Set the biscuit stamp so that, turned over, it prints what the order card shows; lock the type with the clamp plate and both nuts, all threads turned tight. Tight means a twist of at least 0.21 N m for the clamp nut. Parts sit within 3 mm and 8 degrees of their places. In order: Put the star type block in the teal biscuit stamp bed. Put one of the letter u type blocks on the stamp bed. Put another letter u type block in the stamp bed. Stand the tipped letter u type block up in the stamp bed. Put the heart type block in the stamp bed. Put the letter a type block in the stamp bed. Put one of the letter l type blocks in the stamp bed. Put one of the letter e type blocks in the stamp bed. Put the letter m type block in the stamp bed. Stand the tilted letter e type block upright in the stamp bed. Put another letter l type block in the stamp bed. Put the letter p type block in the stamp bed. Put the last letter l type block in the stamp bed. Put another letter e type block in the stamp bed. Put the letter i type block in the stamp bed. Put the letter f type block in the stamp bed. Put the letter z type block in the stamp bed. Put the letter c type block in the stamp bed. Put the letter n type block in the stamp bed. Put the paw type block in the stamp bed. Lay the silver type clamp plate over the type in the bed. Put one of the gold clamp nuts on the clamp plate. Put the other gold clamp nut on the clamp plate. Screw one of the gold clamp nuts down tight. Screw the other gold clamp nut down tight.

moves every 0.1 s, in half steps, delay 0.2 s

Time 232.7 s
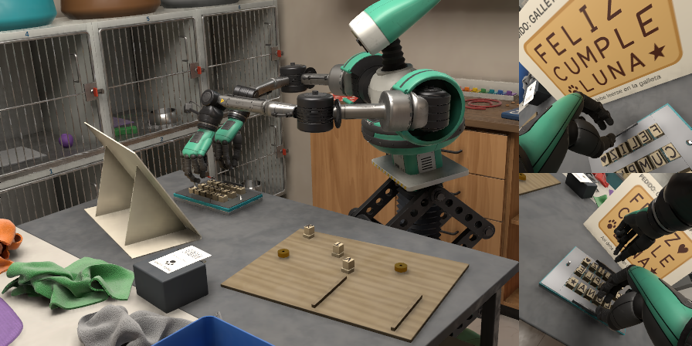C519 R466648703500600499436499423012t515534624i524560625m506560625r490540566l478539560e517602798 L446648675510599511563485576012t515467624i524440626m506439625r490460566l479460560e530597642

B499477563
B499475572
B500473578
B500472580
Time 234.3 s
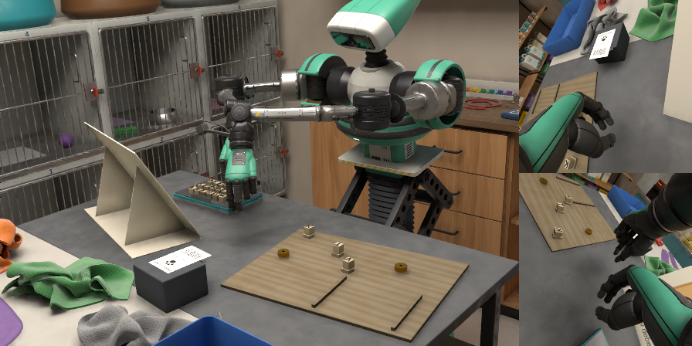C519 R477648653500600499491499400012t515534624i524560625m506560625r490540566l478539560e466602761 L477648618501599515508485599012t515467624i524440626m506439625r490460566l479460560e564597639

hold
L514494492498502500500t500504501i500497500m500497500
L534488481498506500500t500509501i500491500m500491500
L562488461497510503500t500513500i500488500m500488500
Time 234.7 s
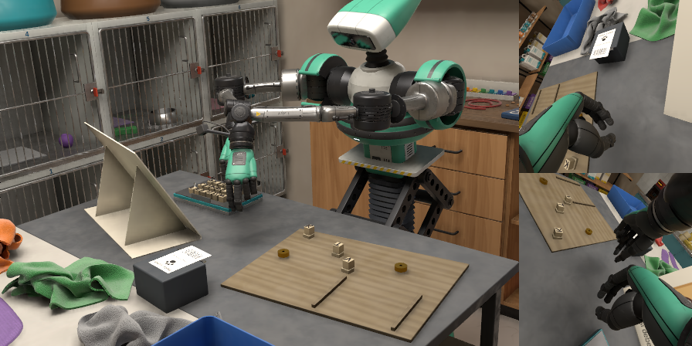C519 R478648653500600499491499400012t515534624i524560625m506560625r490540566l478539560e467602761 L477648618501599515508485599012t515467624i524440626m506439625r490460566l479460560e564597639

L586492449497512503500
L608496437495516503500i500495500e620496411
R501498498t500497500i500503500m500503500 L620500430495518503500e639496421
R507492486500504500500t500491500i500508500m500509500 L628504428495520503500e644500434
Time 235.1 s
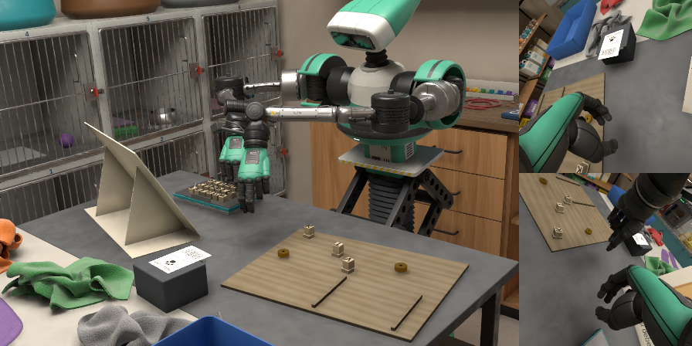C519 R477648653500600499491499400012t515534624i524560625m506560625r490540566l478539560e467602761 L490646609501599512515488598036t515479624i524428626m506428625r490460566l479460560e583596621

R513486470500508500500t500487500i500513500m500513500 L628504428495520503500e649504451
R522490443500512498500i500510500 L628508426495520503500e647508468
R529492418498518499500 L627508424493520504500e647508485
R540500397498522499500 L627514424495520503500e645510500
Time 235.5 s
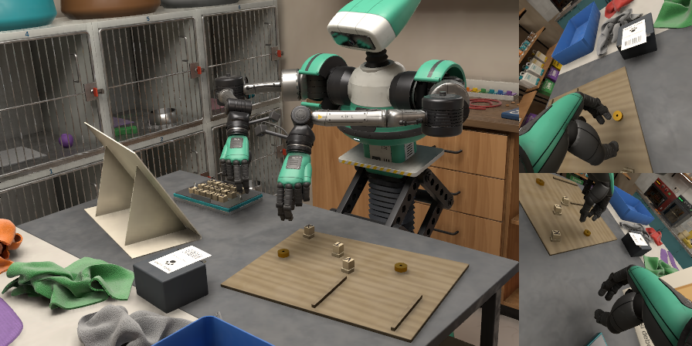C519 R479646649501600499488499401031t515524624i524570625m507570625r490540566l478539560e466601754 L515647595499600507529493595038t515480624i524427626m506427625r490460566l479460560e613597611

R545504385498526499500 L629516425495520503500e644512515
R547508378497528497500 L629514423495520505500e635512527
R547512378495528497500 L628518426495518505500e623512537
R547518378496528499500 L616518431495518505500e606508541
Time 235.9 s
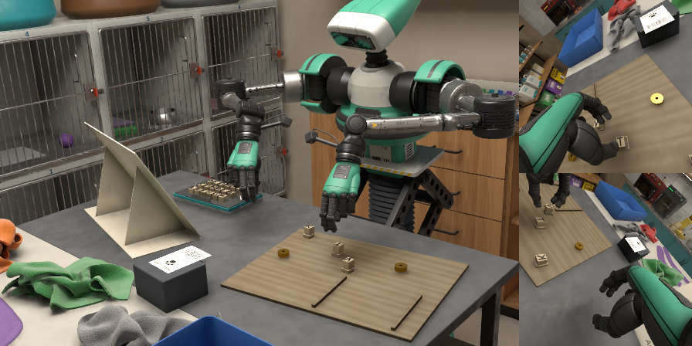C519 R486646628503600498472499404038t515520624i524573625m507573625r490540566l478539560e471601731 L541649579497600503543498590038t515480624i524427626m506427625r490460566l479460560e641599613

R546522381496528499500 L604522440495516505500
R543524388496526499500 L581520452495512505500
R536526400496522499500 L556520467497508503500
R528526423496518501500 L527514485
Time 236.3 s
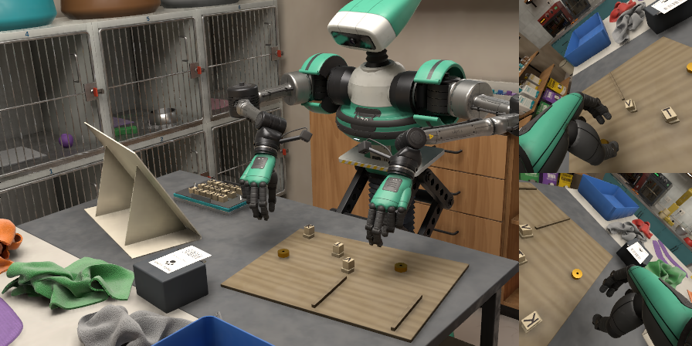C519 R496650603504600495455498411038t515520624i524573625m507573625r490540566l478539560e486602708 L563653566493600501553503585038t515480624i524427626m506427625r490460566l479460560e660601620

R520526447496514501500
R510516473 L500500500
hold
R498500500498500500500
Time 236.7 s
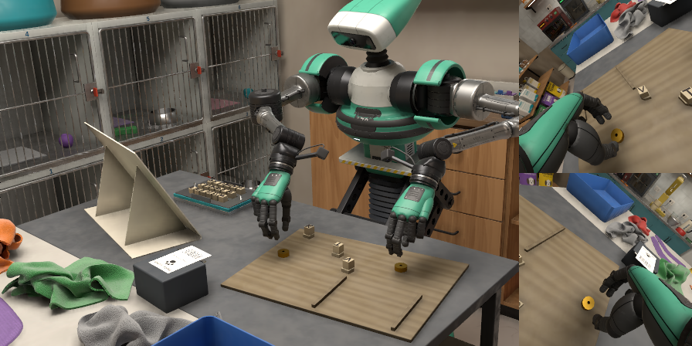C519 R501655589504600493445497417038t515520624i524573625m507573625r490540566l478539560e499605697 L568656563492600500555505583038t515480624i524427626m506427625r490460566l479460560e662601622

hold
R500500500
R503508497 L500508500
R507526494 L501526498
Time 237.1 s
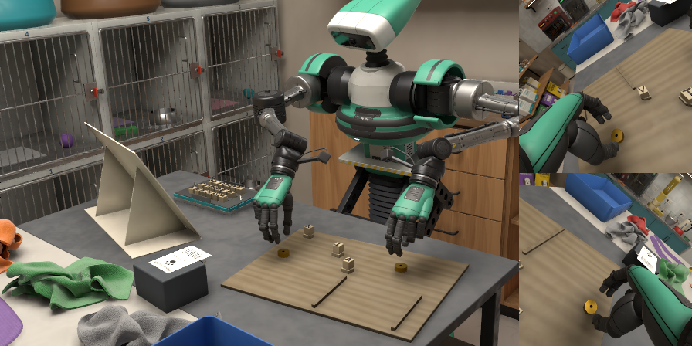C519 R501655588503600493445496417038t515520624i524573625m507573625r490540566l478539560e499605697 L568656563492600500555505583038t515480624i524427626m506427625r490460566l479460560e662601622

R507542496 L503542497502500500500
R503546497 L501546498
R500536500t500501500 L500538500t500499500
R500526500 L500526500
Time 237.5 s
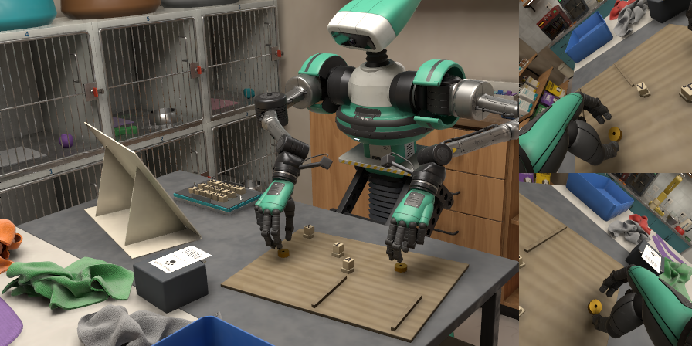C519 R502661587503600493445496417038t515520624i524573625m507573625r490540566l478539560e501608696 L569662562492600501555504583038t515480624i524427626m506427625r490460566l479460560e661602621

R500514502t500506500i500495500m500495500 L500514502t500495500i500507500m500506500
Rt500511500i500489500m500489500 Lt500489500i500512500m500511500
R500502500t500503500i500497500m500497500 Lt500498500i500502500m500501500
Rt501506498i499498499m500498499r500500499l501500499 L500500500t500492499i499504499m500503499r500500499l500500499
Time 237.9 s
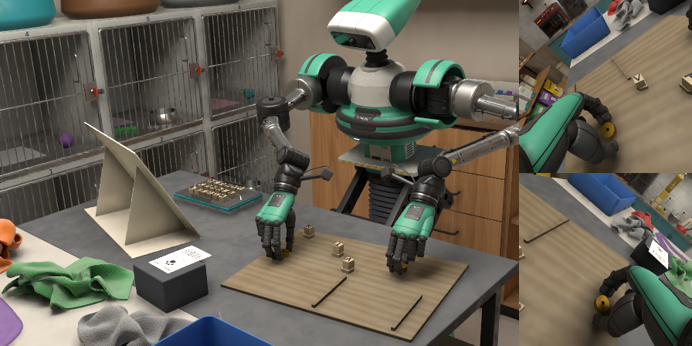C519 R502666587503600493445496417033t515523624i524571625m507571625r490540566l478539560e501609696 L569667562492600501555504583032t515477624i524430626m506430625r490460566l479460560e660603621

R500502500t501512497i499496499m500496499r500500497l501500497 Lt501486497i499506498m500506498r500500497l500500497
Rt502518495i499491498m499491497 Lt501482495i499510497m500510497
Rr500500497l501500497 Lr500500497
Rt501512497i499493498m500495498r500500497l501501497 Li499508498m500508497r500500497l501499498
